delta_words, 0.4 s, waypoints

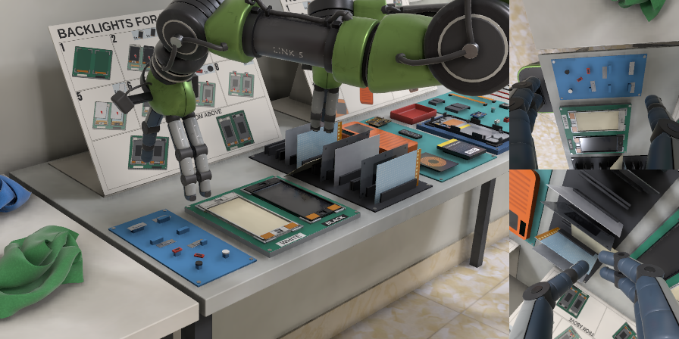R 132 449 1280, -1 95 30, -17 30 -94, 12, tips 0 -15 146, 12 14 147, -12 14 147. L -107 433 1005, 0 100 0, -56 1 83, 126, tips 0 75 145, 12 -74 147, -12 -74 147. Base. Camera 1366, 1 39 92, 100 -3 0

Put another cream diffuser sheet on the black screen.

R left 13 down 15 near 27 tipaway 17 ccw 21 tipright 8 open 1t500499500i500501500m500500501 L right 0 B500500500
